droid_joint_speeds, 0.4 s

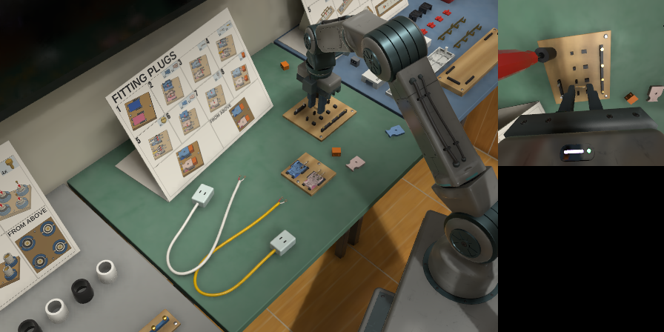R joints 21 42 -20 90 16 52 64, 526 -324 811, 0 0 -100, -94 34 0, 23. Torso joints 412. Base. Camera 147 788 1932, 30 -57 -76, -90 -44 -2

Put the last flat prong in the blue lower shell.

[-0.55, -0.21, -0.40, 0.42, 0.24, -0.09, 1.44, 1.00, 0.000, 0.000, 0.000, 0.000]
